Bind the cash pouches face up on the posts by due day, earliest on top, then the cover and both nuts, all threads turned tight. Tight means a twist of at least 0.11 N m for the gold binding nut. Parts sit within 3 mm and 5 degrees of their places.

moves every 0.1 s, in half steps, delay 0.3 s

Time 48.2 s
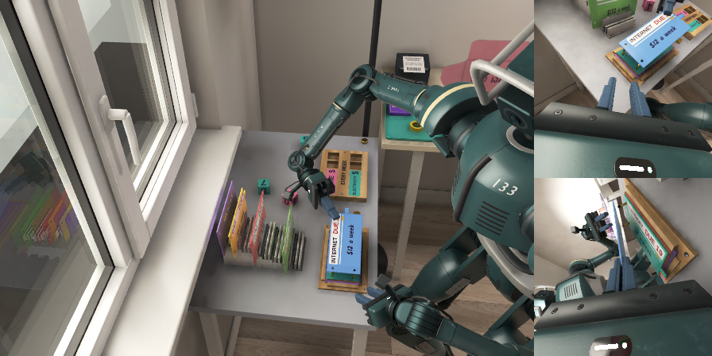C542 R538767502541519411503598522002e563703574 L549770442457557570585500552025e640763386

R500516500503500501500
R500512500504500500500
R500506500
hold
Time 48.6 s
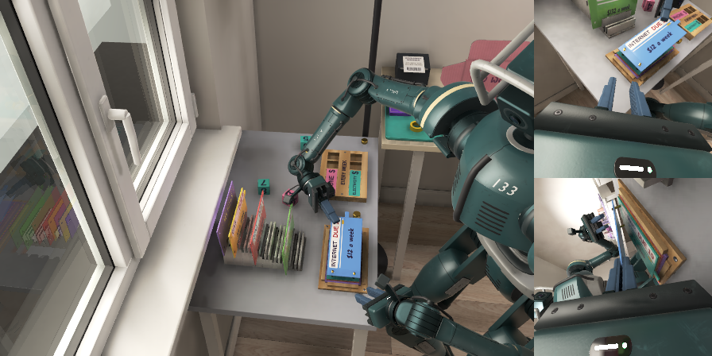C542 R538771502541520411504597523002e562705572 L549770442457557570585500552025e640763386

hold
R500500500500500500514
hold
hold
hold
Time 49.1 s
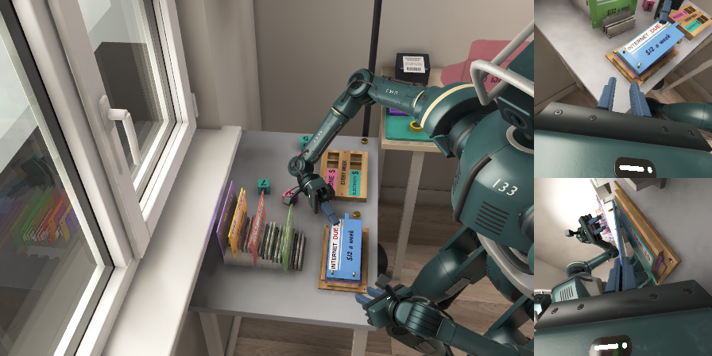C542 R538772502541520411504597524002e562706572 L549770442457557570585500552025e640763386

R500500500500500500524
R500502500506500499500
R499504498515500498500
R499506498526500497500
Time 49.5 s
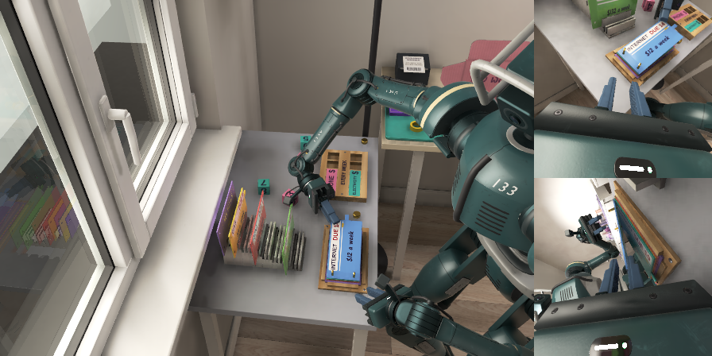C542 R538772502541520411504597524020e562706572 L549770442457557570585500552025e640763386

R499510498534500495500
R498510501538500494500
R499508507536500495500
R502506520528500496500
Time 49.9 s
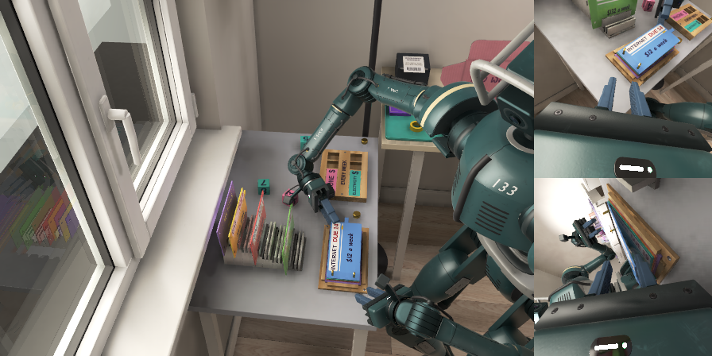C542 R538773501542532415506592538040e563702574 L549770442457557570585500552025e640763386

R504504535518500499500
R499500542508496509500
R491492542499492519475
R476482534495488532500
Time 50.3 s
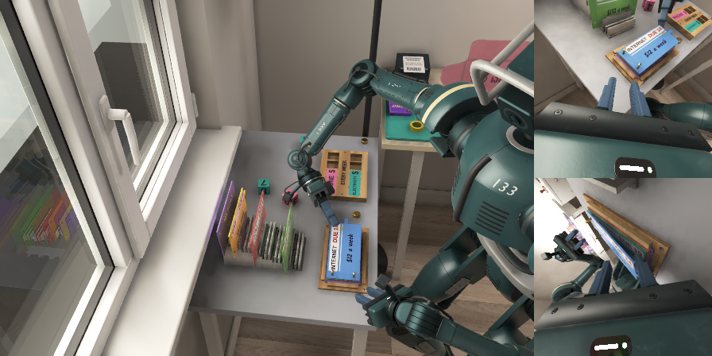C542 R538774504543550425509581559040e565698575 L549770442457557570585500552025e640763386

R460474527492484543500
R442466524491482549500
R425460526492480551500
R412454527492480551500
